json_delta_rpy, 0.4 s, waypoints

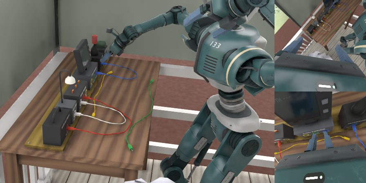R 442 -513 960, 60 -24 -77, -38 -92 -1, 24. L 306 297 1401, 38 -63 -67, -91 -13 -39, 110. Base. Camera 812 1298 1747, -27 -85 -46, -96 26 7

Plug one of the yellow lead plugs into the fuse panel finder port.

{"right": {"position": {"x": 4.9, "y": 116.3, "z": -73.4}, "rotation": {"roll": -0.1, "pitch": 0.0, "yaw": 0.4}}, "left": {"position": {"x": 0.6, "y": 0.1, "z": -0.1}}, "base": {"forward": 0.2, "left": 0.0, "turn_left": 0.0}}
